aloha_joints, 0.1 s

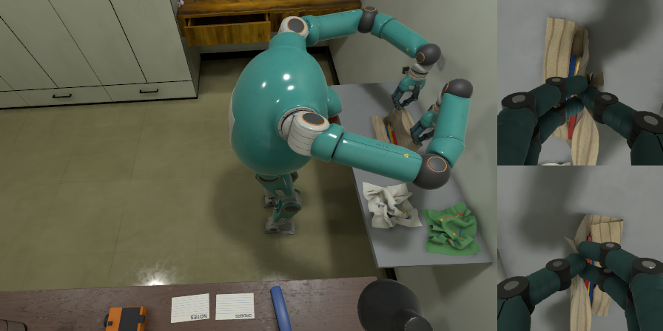R joints 87 49 -64 95 -89 96 64, 476 -127 992, -1 0 -100, -100 0 1, 0, tips 0 -4 142, 12 6 145, -12 5 145. L joints 87 40 -64 92 -93 95 69, 471 65 972, 0 -2 -100, 100 1 0, 0, tips 0 9 145, 12 -2 145, -12 -3 147. Torso joints 483. Base. Camera -124 -741 1840, -3 53 -85, 100 -2 -5
[1.522, 0.701, -1.124, 1.607, -1.620, 1.654, 1.211, 0.00, 0.000, 0.009, 0.145, 0.012, -0.002, 0.145, -0.012, -0.003, 0.147, 1.521, 0.857, -1.114, 1.656, -1.562, 1.677, 1.109, 0.00, 0.000, -0.004, 0.142, 0.012, 0.006, 0.145, -0.012, 0.005, 0.145, 0.483, 0.000, 0.000, 0.000]

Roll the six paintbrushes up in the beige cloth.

[1.526, 0.711, -1.118, 1.636, -1.610, 1.662, 1.233, 0.00, 0.000, -0.010, 0.135, 0.012, 0.012, 0.139, -0.012, 0.014, 0.138, 1.524, 0.868, -1.108, 1.682, -1.550, 1.684, 1.127, 0.00, 0.000, 0.009, 0.135, 0.012, -0.007, 0.139, -0.012, -0.006, 0.139, 0.483, 0.000, 0.000, 0.000]
